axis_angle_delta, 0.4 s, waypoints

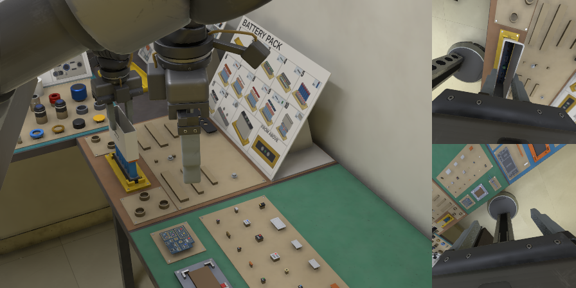R 372 -107 458, 0 0 -100, 0 -100 0, 110. L 232 486 145, 0 0 -100, 93 36 0, 31. Base. Camera 350 -723 868, 8 83 -55, 99 -10 -1

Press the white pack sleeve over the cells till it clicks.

right position: 0.0 0.0 0.0
left position: 0.0 0.0 -5.2; rotation: 0.47 -0.85 -0.24 0.2; gripper: 0.1
base: 0.0 0.0 0.0
